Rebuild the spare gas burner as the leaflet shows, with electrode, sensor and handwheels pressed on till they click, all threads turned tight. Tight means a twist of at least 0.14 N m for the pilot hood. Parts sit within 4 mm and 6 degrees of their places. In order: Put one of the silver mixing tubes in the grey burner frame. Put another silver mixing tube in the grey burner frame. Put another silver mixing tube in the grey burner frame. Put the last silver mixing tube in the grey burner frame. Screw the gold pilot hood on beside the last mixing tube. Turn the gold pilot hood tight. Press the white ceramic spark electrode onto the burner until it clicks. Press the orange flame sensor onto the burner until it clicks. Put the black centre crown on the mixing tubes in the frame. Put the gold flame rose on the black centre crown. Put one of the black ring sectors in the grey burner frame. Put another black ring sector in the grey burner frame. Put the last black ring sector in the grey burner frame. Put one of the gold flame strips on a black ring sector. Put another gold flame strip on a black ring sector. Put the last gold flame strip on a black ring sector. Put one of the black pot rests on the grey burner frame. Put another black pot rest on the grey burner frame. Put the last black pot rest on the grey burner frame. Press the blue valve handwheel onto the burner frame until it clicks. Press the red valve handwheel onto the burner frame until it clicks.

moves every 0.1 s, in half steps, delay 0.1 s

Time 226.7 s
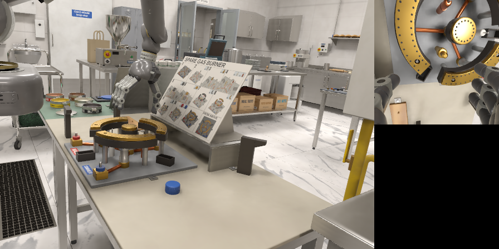C515 R453558530481598493417481448123t500424676i530570678m500570679r470570678e462438451

R455494592507502497500t500506500i500489500m500489500r500489500
R455494592506500499500t500507500i500489500m500489500r500488500
R454494589507500500500t500508500i500489500m500489500r500488500
R457494589508502498500t500509500i500489500m500489500r500488500
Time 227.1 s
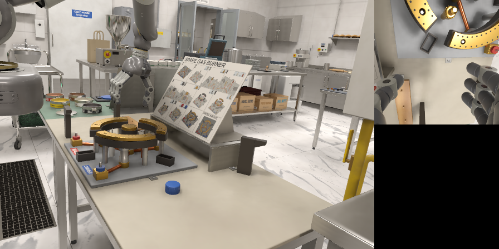C515 R442557554482598498416484448100t500432677i530555678m500556678r470554678e456445465

R456494590508502498500t500510500i500488500m500489500r500488500
R453494591507502497500t500510500i500488500m500489500r500488500
R453494591507502497500t500511500i500488500m500488500r500488500
R454494589508502498500t500511500i500488500m500488500r500488500
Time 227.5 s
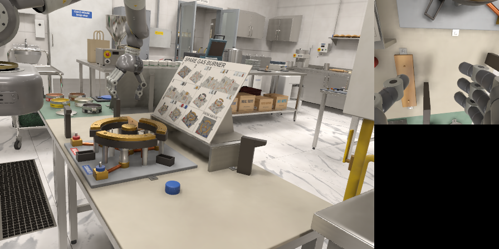C515 R432555574484599502415487448076t500443677i530542678m500543678r470540678e446452478

R456496590508502498500t500510500i500488500m500488500r500488500
R457496592507502497500t500511500i500488500m500487500r500489500
R458498583507500497500t500511500i500494500m500494500r500495500
R464500574t500512500i500495500m500494500r500496500
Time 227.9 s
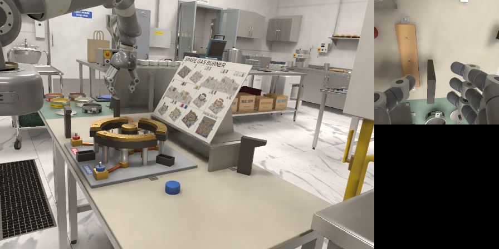C515 R422555593485599506415490448052t500455677i530530678m500531679r470530678e433464491

R475504557506502499500t500513500
R482514538t500513499
R492512519t500506498i500496499m500496499r500496499
R498506506t500503499i500499500m500499500r500499500
